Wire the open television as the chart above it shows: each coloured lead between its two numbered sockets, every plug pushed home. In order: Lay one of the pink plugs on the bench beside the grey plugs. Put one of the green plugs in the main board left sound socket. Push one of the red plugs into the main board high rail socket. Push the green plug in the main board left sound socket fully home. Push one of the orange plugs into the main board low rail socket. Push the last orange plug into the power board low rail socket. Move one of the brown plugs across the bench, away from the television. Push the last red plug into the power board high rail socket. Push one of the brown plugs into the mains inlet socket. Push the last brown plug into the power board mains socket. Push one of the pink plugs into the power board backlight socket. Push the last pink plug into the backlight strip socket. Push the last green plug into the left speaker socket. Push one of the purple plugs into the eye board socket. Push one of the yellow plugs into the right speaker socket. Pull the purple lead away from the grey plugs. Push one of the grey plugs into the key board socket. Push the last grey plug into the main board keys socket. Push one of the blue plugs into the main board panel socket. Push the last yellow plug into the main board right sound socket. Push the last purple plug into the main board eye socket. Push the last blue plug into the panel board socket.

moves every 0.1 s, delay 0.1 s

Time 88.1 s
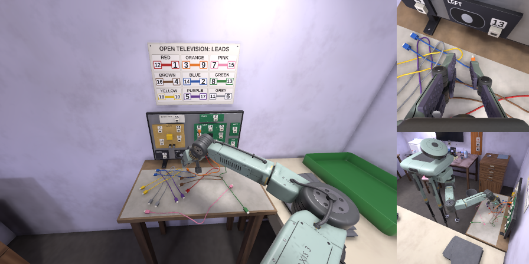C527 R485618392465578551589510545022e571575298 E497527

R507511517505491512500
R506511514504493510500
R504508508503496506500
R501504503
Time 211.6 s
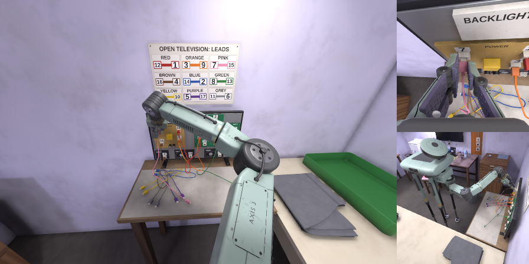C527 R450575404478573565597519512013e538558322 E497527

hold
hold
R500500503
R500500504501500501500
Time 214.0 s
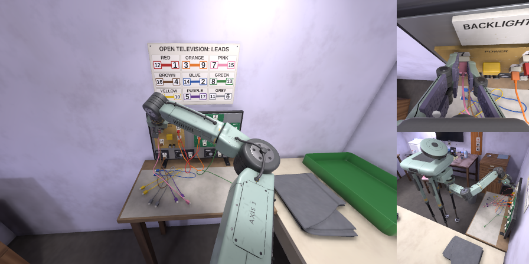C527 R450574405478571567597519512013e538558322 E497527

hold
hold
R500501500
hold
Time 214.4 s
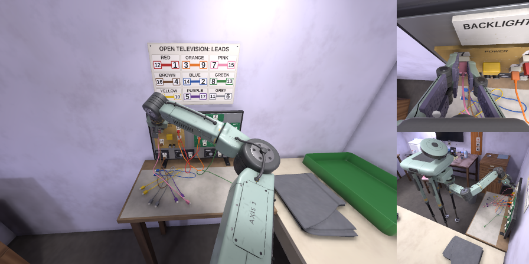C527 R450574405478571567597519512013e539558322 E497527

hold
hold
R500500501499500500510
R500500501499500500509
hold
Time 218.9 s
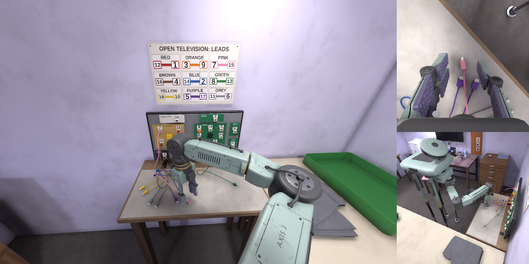C527 R490625347512599489433500425046e561571310 E497527

hold
R497503502494498491472e479477513
R495507504488495482500e457471528
R492511506484494476500e439474536
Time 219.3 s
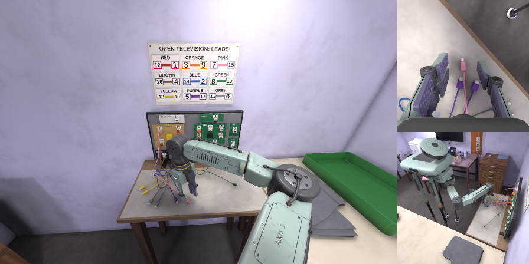C527 R489626348517598486435500424045e557568312 E497527

R492513505483494475500e436486534
R495512504489496483500e456497522
R498512501496498492500e481504510
R501509500
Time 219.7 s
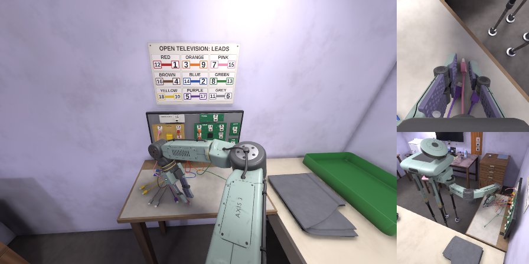C527 R487631350547582469441503419018e535562325 E497527

R501503500500499500482
hold
R500500500
hold
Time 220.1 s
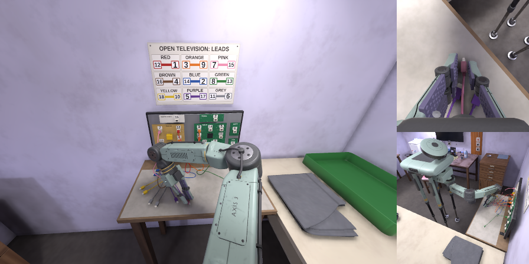C527 R487633350549581468442503418013e533563326 E497527

hold
hold
R500499500
R499492501
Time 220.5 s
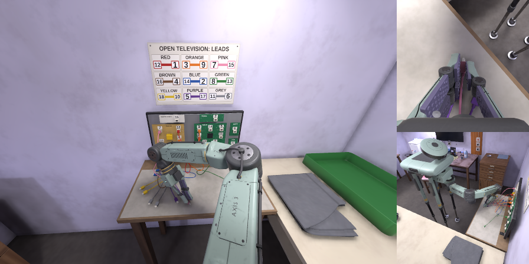C527 R487633350549581469442503418008e534563326 E497527

R498485501
R498481501
R498483501e499489497
R499489501500501500500
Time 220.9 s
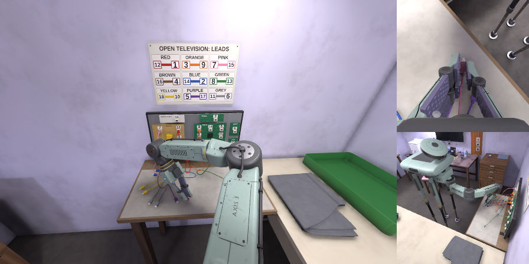C527 R486628350549582469442503418008e533561325 E497527

hold
hold
hold
R502496498502504502500
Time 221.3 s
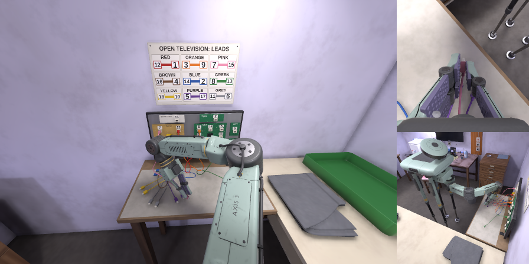C527 R486625350549582468442503419008e533559325 E497527

R504491497504509504500
R507483494507516508500
R509478491510523511500e537485474
R511472490513530510500e540478466
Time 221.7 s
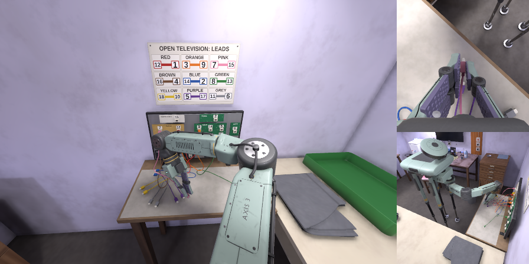C527 R488620348536588468429504430008e539557321 E497527

R510469490513536509500e537476462
R506469491511539505500e531489469
R503472493507540502500e522496478
R500474496503542500500e515497484
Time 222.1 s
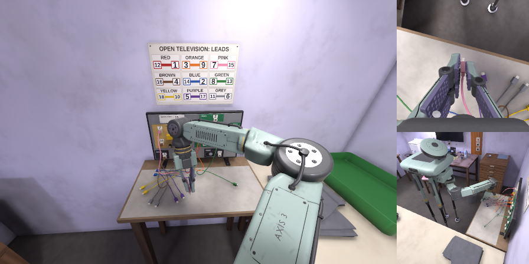C527 R491608344511596473403505477008e555549307 E497527

R498475498500542500500e510497488
R498476499499542499500e511504491
R498475500499543499500e511503490
R498476500499543499500e511503489
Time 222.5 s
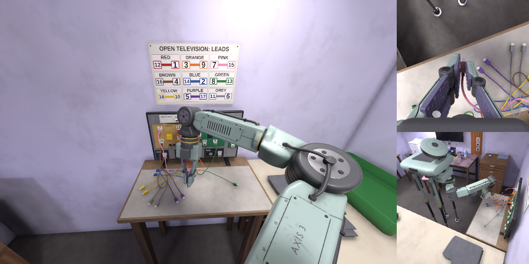C527 R491597343495596473407505537008e560548300 E497527

R498475500499543499500e511503489
R498476501497541500500e509500489
R497476503495542501500e508503492
R496477506494542502500e507505494
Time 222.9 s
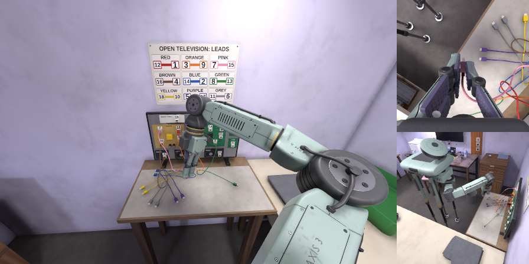C527 R490587344480596478446508584008e565549296 E497527

R496477508493542503500e507506495
R496477509492542505500e508509495
R496478508493541507500e510508491
R496479508494541508500e512509488
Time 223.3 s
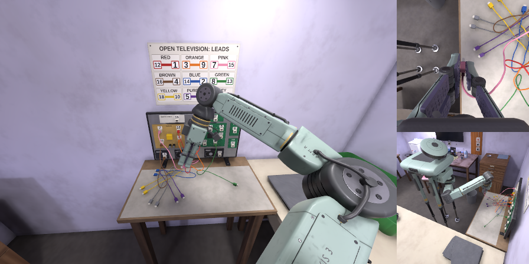C527 R488577347463592487503516599008e568551293 E497527

R496478508495541509500e513510487
R496478508495542510500e513507484
R496479510495541511500e512497477
R495482514494538514500e510492475
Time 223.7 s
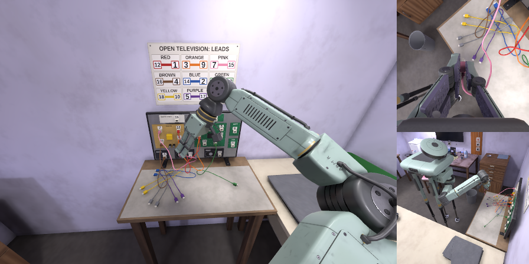C527 R486568350449586507556527578008e573554287 E497527

R495485519493536518500e510496477
R494490525492533524500e511507483
R493493530493530528500e511514487
R492495533494529530500e511517488
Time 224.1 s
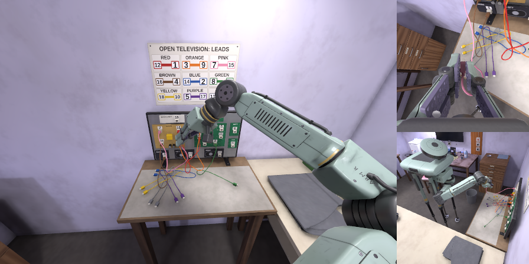C527 R484562359435571528575553539008e577553279 E497527

R492497534495528531500e510516488
R492500538496525533500e509518492
R493503541497521534500e506519500
R494507544496516535500
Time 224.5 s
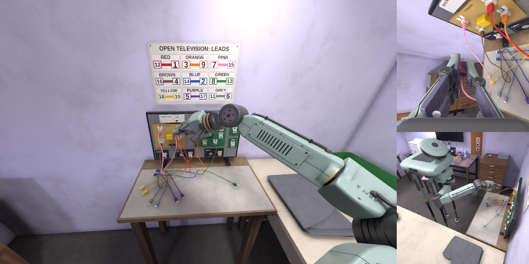C527 R480561375424541551552585508008e580559275 E497527

R495509545496512535500
R497510542498508532500
R497508533501504526500
R498506522503502518500
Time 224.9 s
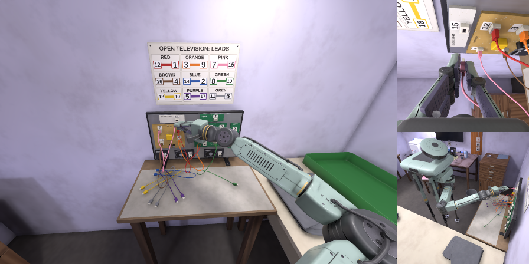C527 R479564392422506562507600499008e581576283 E497527

R498505514504501511500
hold
hold
R500500500500500500500
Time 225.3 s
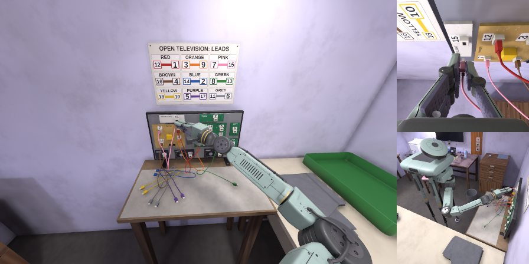C527 R478565397423492563493600504008e577594289 E497527

hold
hold
hold
R499500504499500501500
R498501509
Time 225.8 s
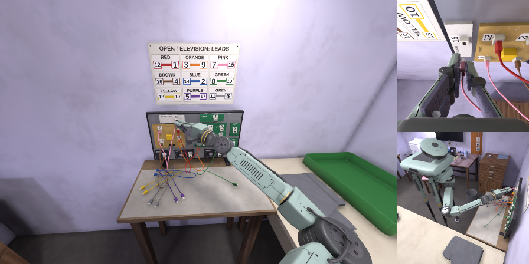C527 R478565397423492563493600504008e577594289 E497527

R498501511499501501500
R499500510
R500499509
R499500508
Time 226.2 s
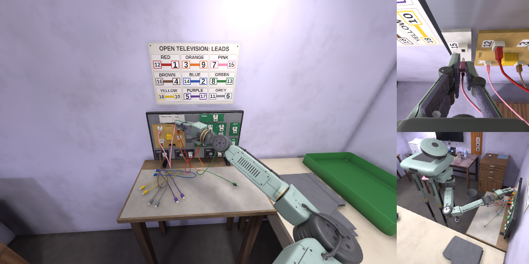C527 R477565401423492563491600502008e576594292 E497527

hold
hold
hold
hold
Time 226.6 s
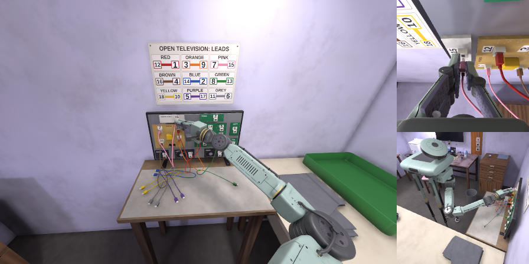C527 R477565403423492564491600502008e575595294 E497527

R501500501
R501500502
R500500504500499499500
R500500505
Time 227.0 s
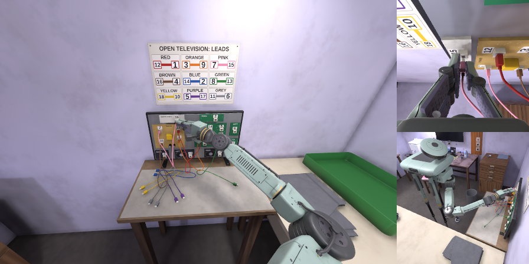C527 R477565404423492563491600502008e574595294 E497527

R499500504
R500500504
R500500504499502501500
R500500505499504501500
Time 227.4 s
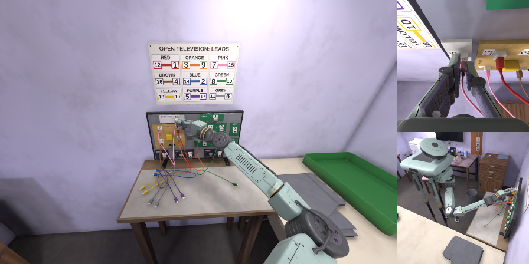C527 R477565405422493562492600502008e573596295 E497527

R499500506500505500500
R499500507500505500500
R499501508500505500500
R499501508
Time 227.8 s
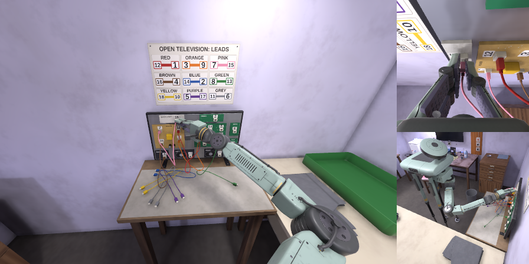C527 R477565406426493566492600502008e575591294 E497527

R499500508
R499500508
R499500508500502501500
R498500509
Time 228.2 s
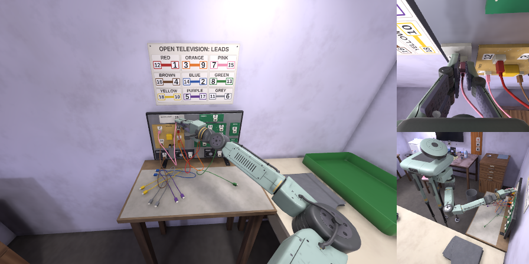C527 R477565407426493567492600502008e575588295 E497527

R498500509
R498500510
R498500510
R499501501500500500500
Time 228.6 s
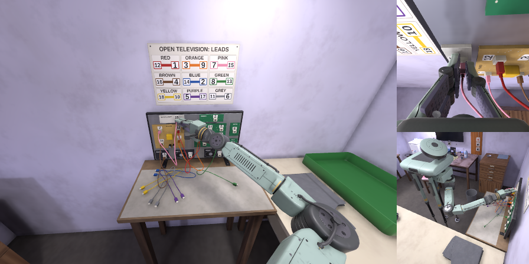C527 R477565407426493567492600502008e574589295 E497527

R499501501500501500500
hold
hold
hold
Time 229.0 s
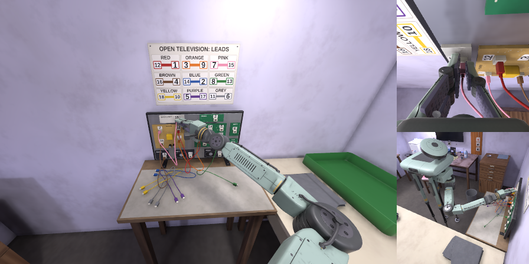C527 R477565407427493568492600502008e575588294 E497527

hold
hold
hold
R500500500
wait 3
R500500500500500500514
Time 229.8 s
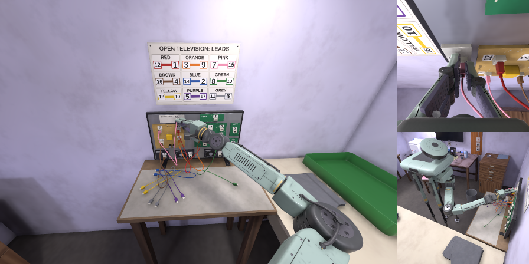C527 R477565407427493568492600502008e575587294 E497527

hold
hold
hold
R500500501500500500526
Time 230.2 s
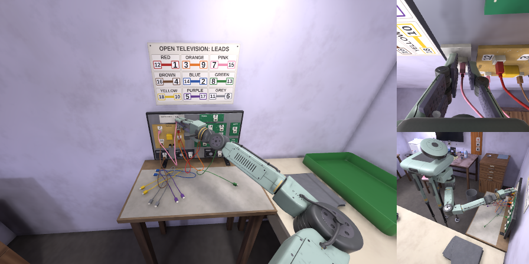C527 R477565407427493568492600502020e575587294 E497527

R501500499
R503499496
R508498490
R513496484
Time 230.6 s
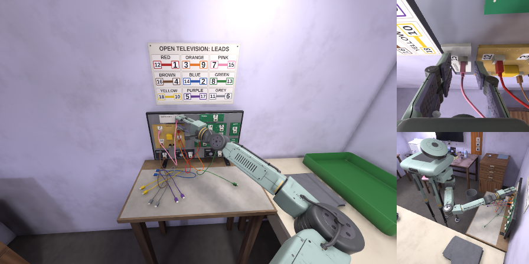C527 R478565406427493568492600502041e575587293 E497527

R513490478499500500500
R510482475499500498500
R507477471498498490500
R504477468497496481500
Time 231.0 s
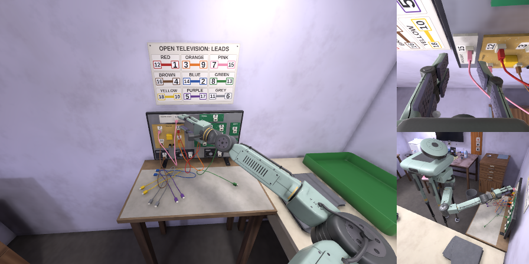C527 R483561398427494568493600501046e580583285 E497527

R501482467497494471500e501443476
R500487468499493464500e494443482
R499492471500491460500e487447491
R498496475499489459500e483457504
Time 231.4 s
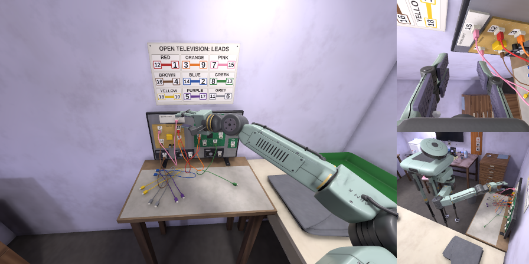C527 R484553384426524563531595499046e581561275 E497527

R496499478496489459500e479469520
R496502481494491460500e474477532
R501505481492497463500e474481531
R508507478491503468500e478485524
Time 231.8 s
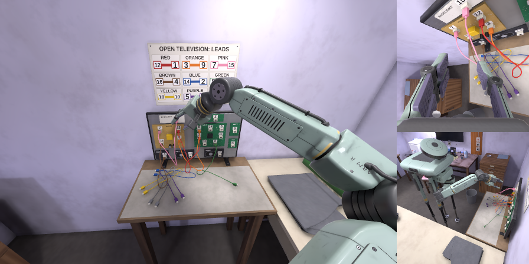C527 R483553374445566551579562504046e573546281 E497527

R519511474491512477500e488493513
R530516471490520484500e499503504
R537521471490526490500e506508498
R540523474490529493500e508502489
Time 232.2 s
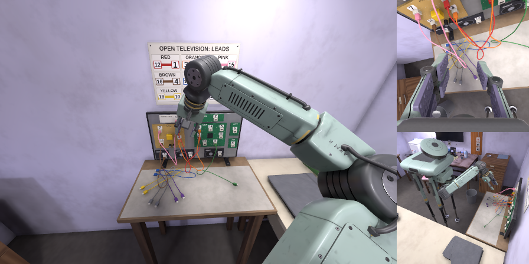C527 R490557363480587546594530484046e568543286 E497527

R542528483489530495500e506495484
R542532493488529497500e503493486
R542536501488529498500
R542537506488529499500
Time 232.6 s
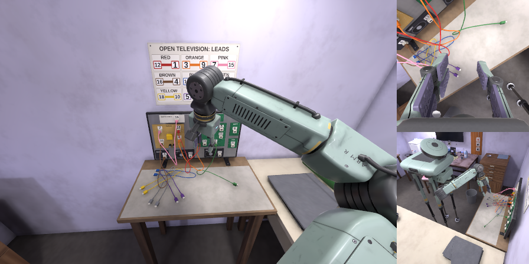C527 R508568356504593535580518443046e571543281 E497527

R543538508489530500500
R544538508489531501500e501505503
R542537508489530502500e502507504
R543538509490531503500e503512507
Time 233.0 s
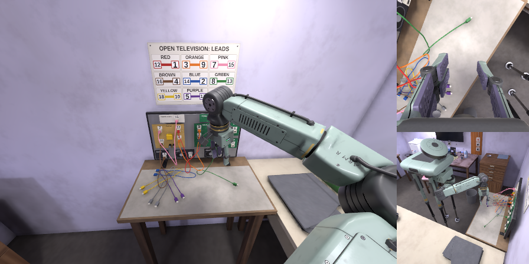C527 R526584358515598515548506412045e572544281 E497527

R540541511491531505500e504518510
R537544513491531506500e504522513
R531544516492530507500e502524516
R527547519493531507500e500523517
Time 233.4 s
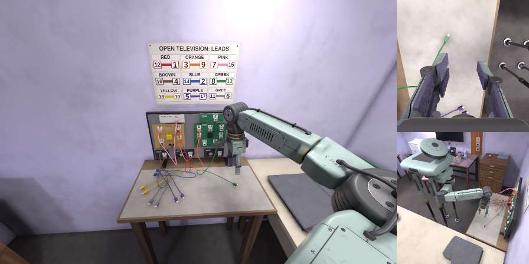C527 R543601363510599494504493400046e573551285 E497527

R521545517495526506500e500522513
R516541513497520505500e502524509
R511532509499513504500e503520504
R505521504500506502500e502511502
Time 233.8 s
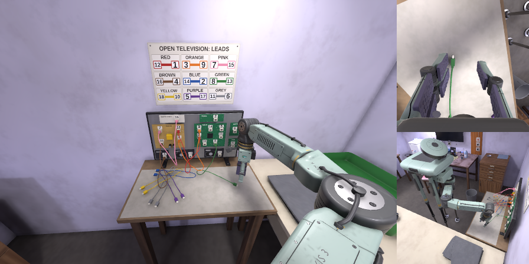C527 R553620369495599483467483407046e573562291 E497527

R500510502
hold
R500500500
hold
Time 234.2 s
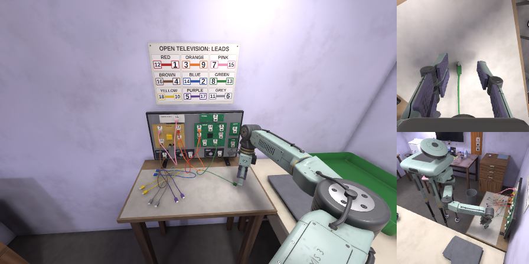C527 R554626371493598483462482409046e574565292 E497527

hold
hold
R499497500500497500500
R499495500501491500500
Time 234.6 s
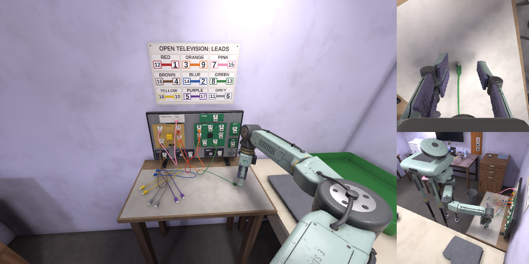C527 R554626371493598484462482409046e574565291 E497527

R499493499501481500500
R499494497501471500500
R497496497502463500500e500496499
R496498497503459500500e502497496
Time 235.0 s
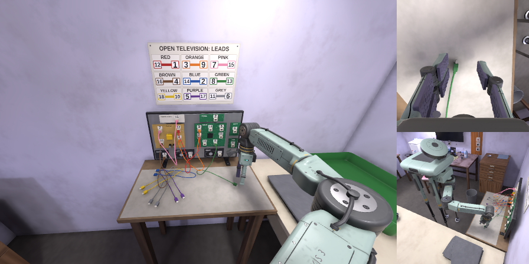C527 R554623370497599484488483402045e574565292 E497527

R496498497503457500500e503499495
R496499496502457501500e504501493
R496499496502456501500e505502492
R496498496502457501500e506503491
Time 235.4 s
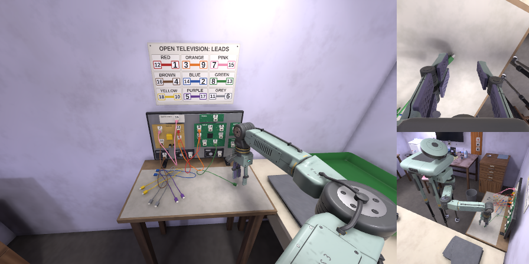C527 R552623369505599488546487412045e575564289 E497527

R495498495501457502500e506503491
R495499494501458502500e506504491
R495499494500457502500e506504490
R495498494500457503500e506506491
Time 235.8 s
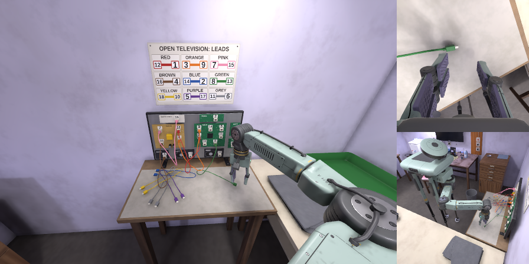C527 R550622367509600495590490457045e578565285 E497527

R495498494500458503500e506507491
R495499494500457503500e506508491
R495499493499457502500e505507492
R495499492499458502500e504507494
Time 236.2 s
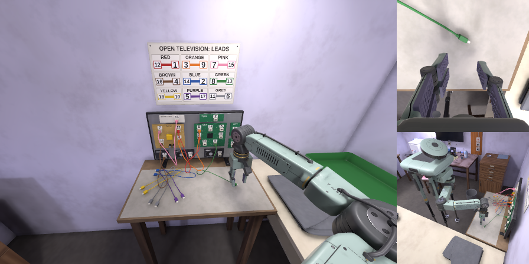C527 R548621364506600500598494519045e580568281 E497527

R496498492499457502500e504505493
R496499492498456502500
R496499492498457501500
R496499491498456501500e502506497
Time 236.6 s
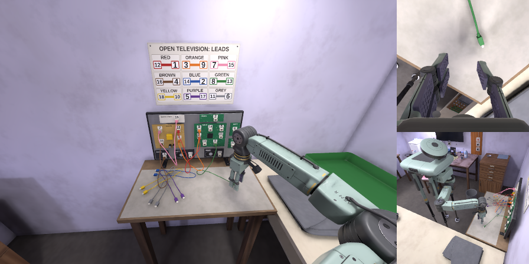C527 R546621361503600501569497572045e582571279 E497527

R496498490497457501500e502503496
R497498491497458500500e501504499
R497499491497457500500e502504497
R498499491498457500500e500493497
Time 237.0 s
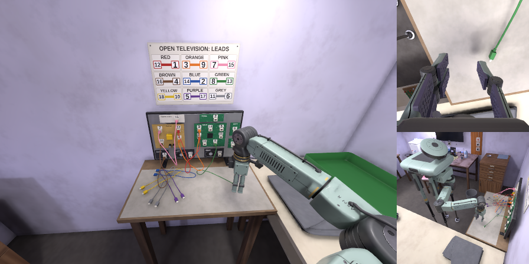C527 R544620357502600499512501599045e583573277 E497527

R499498491498457499500e500486494
R499498491498458499500e500492496
R499499491498457499500e501498496
R500499491498457498500e502498494
